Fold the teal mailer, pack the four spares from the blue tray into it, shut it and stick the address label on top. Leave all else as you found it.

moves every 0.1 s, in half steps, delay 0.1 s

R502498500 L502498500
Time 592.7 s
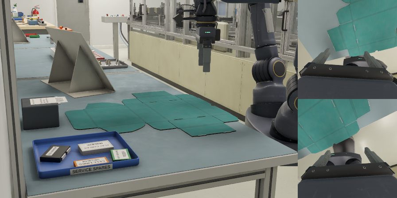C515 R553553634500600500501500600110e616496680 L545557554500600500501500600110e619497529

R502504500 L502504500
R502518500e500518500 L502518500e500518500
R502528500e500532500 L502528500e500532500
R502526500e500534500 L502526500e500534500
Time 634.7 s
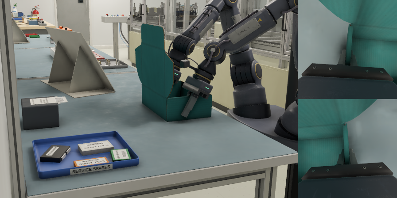C515 R508598621455587482464500593012e580503677 L529599564455588483465500594010e619502569

hold
R496504502500502504497 L498518496
R496502502 L498504496
L498502496
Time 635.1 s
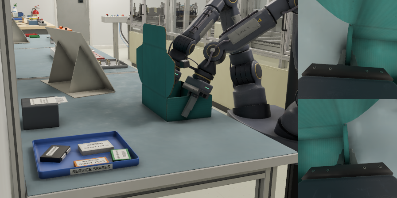C515 R508598621454587482464500593012e581503677 L529599564455588483465500594010e620502569

R496502502499500502500
hold
hold
R496502502501500503497
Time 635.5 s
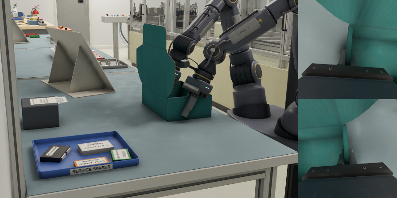C515 R508598621454587482465500594010e581503677 L529599564455588483465500594009e620502569

L498502496
hold
hold
B504502497
R497502501 B514507487
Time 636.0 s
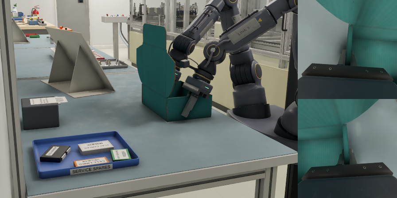C515 R508598621454587483465500594009e581503677 L529599564455588483465500594009e619502568

R496504500499500502500 B528514473
B539519462
B547522455
B547522454
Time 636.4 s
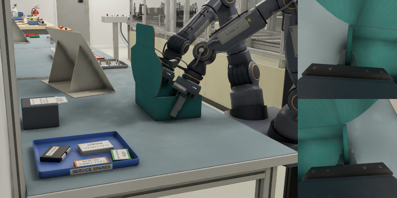C515 R498598623453587487473500596009e574503670 L514599563453588488474500597009e601502559

B544521457
B533516468
B521510480
hold
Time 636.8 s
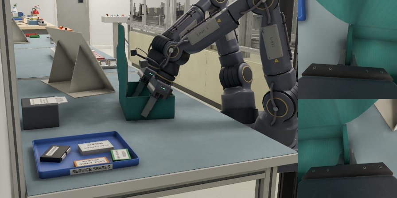C515 R484598625451587492485500599009e567503665 L493599564452588493485500599009e583502551

hold
hold
hold
R508500501500498500500 L511500499500498500500
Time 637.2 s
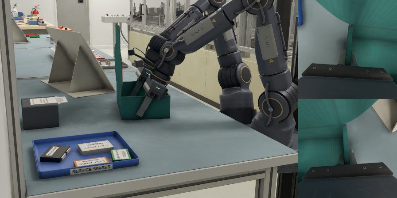C515 R484598626451587493485500599009e566503665 L492599565452588493486500599009e582502551

R517500499 L521500500
R521500500 L525500500499498502500
R517500499500498500500 L521500500499498502500
R511500499 L515500501
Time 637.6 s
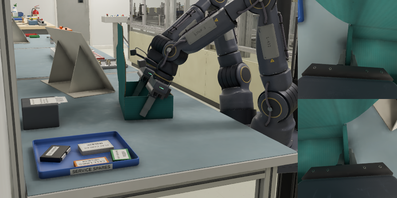C515 R487598626452587492484500599009e569502666 L496599565453588493485500599009e585501550

hold
hold
hold
R502498501 L502498501500500500500
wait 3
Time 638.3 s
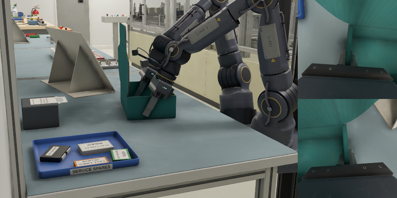C515 R487598626452587492483500599009e569502667 L498599565454588492484500599009e586501550

L502498501500500500500
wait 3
R503498499500500500525 L502500501500500500525
hold
hold
R502500501
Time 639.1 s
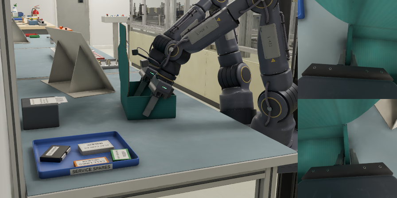C515 R488598625452587492483500599032e569502667 L498599565454588493484500599009e586501550

hold
L501500498
R500494500501500498500 L501492498
R497470501501500490500 L499468497500498494500
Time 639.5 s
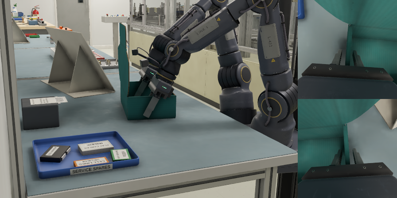C515 R487598626453588492483500599034e569502667 L498598565454588493484500599034e586501550

R498438499505500478500 L499438497502498482500
R508414501509500461500 L509414499506498462500
R516400503509500448500 L519404494510500449500
R515398507507500446500 L521416469511502447500
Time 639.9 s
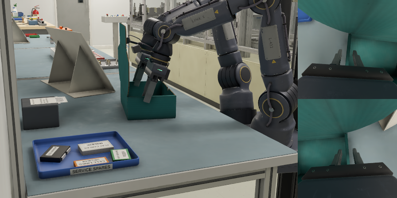C515 R488580626478597497484500599034e567503667 L499580564478598496483500599034e584502545

R508408513507498454506 L521440442509500454500
R501436523505496472500 L518470426505500472500
R496472530500492494500 L517498423501504490500
R495484534492476506500 L515506421499516497500
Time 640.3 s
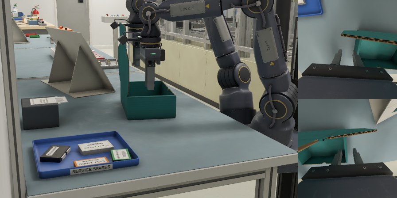C515 R489566631499600499480501598034e561505664 L502573550500600501485499599034e580504542

R493484534486460510500 L511508422498530499500
R491482533484452511500 L500506422499542502500
R492482531483450513500 L490504421499550502486
R492484531483452513500 L480502426500552500500
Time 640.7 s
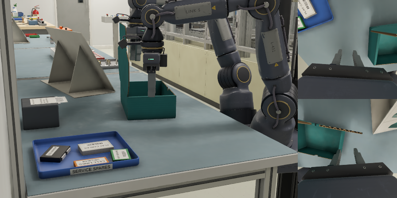C515 R487563638493599486448509585040e565504671 L502574532500600501514500599034e580505536

R489484532483450513500 L471502427498554499500
R486486529483450513500 L464502429498554499500
R483490526484452511500 L463500433500554500500
R478492522484452511500 L462498435499554502500
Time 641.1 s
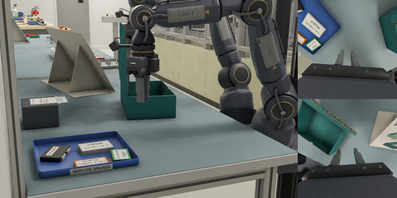C515 R482560645493595468417512554040e565506676 L494575515501600500558499582020e571510531

R473496519484452511500 L462502435499552502500
R470502513483452513500 L464510436500552500500
R468506508481452513500 L467522441500554500500
R468506507484452511500 L477546461499554502500
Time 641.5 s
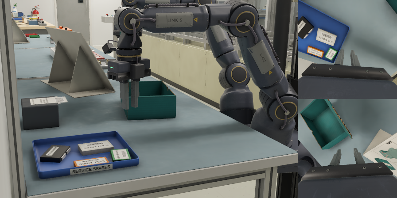C515 R476560647498589455403510523040e556510678 L486577503501600501583499556020e561518525

R469506505484452511500 L489562482499548502500
R470508503483454513500 L498558493499532502500
R474508502486460512500 L502540501499512502500
R487504502491474508500 L504522501
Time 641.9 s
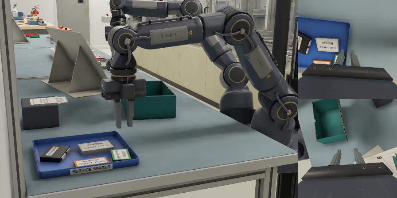C515 R469562648508584446401501488040e543518679 L485590500500600500594500534020e559521523

R496502501495490503500 L503508499500500500500
R500498500
R500498500500500500500
hold
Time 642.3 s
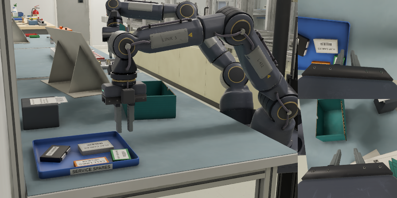C515 R468562648509583445401500483040e541520679 L485591500500600500594500534020e559521522

hold
hold
hold
R504498499 L504498501
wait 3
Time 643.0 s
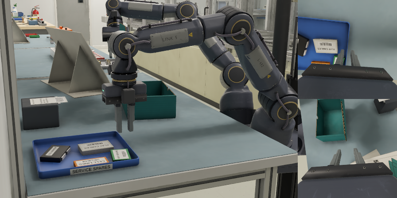C515 R468562648509583445401500483040e542520679 L485591500500600500594500534020e559521523

L502516501
L504534501
L504540501
L502538501500500500480
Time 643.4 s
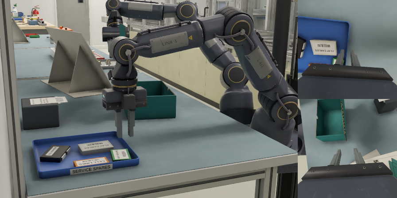C515 R468562648509583445401500483040e541520679 L485597500500600500594500534020e559522522

L502528501
L502512501
L502502501
hold
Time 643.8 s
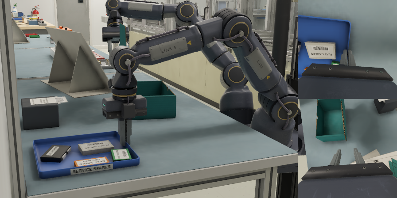C515 R468562648509583445401500483040e541520679 L485601500500600500594500534003e558522522

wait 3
L513500506
L527500513500500500500e517482512
L547500524
L565500534
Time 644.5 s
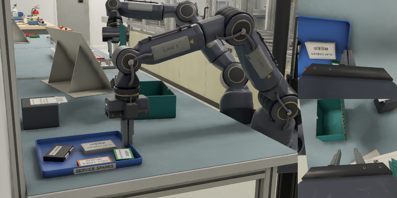C515 R468562648509583445401500483040e541520679 L489601502500600500594500534003e563518523

L572500536
L572500536
L572500536
L569500535
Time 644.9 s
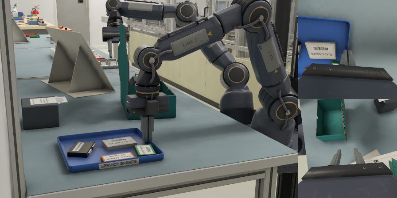C515 R468562648509583445401500483040e541520679 L504601510499600500594501534003e576510525

L552500527
L530500516501502498518
L515500507
hold
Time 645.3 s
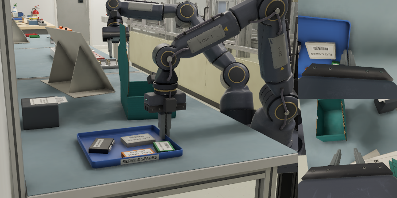C515 R468562648509583445401500483040e541520679 L513601515500600500594500534003e583507526

L502500501500500500500
hold
hold
L501492498
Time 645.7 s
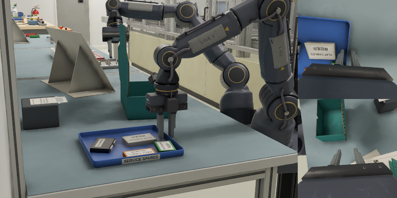C515 R468562648509583445401500483040e541520679 L513601515500600500594500534021e583507526

L503466499
L500444500500496500500
L492456498500478500500
L483484494500458500500
